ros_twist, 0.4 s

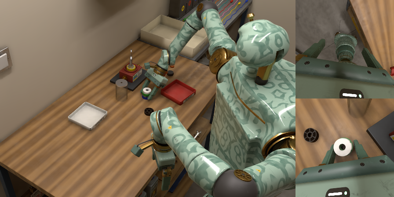R 293 -534 16, 53 24 -81, 41 -91 -1, 52. L 399 101 237, 0 0 -100, 0 -100 0, 110. Base. Camera 628 762 1118, -20 -74 -64, -97 22 4

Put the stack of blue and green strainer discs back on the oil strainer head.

right_twist: {linear: {x: 0.000, y: 0.002, z: 0.001}, angular: {x: 0.00, y: 0.00, z: 0.00}}
right_gripper: {position: 0.046}
left_twist: {linear: {x: 0.000, y: 0.000, z: 0.000}, angular: {x: 0.00, y: 0.00, z: 0.00}}
left_gripper: {position: 0.110}
cmd_vel: {linear: {x: 0.000, y: 0.000}, angular: {z: 0.000}}
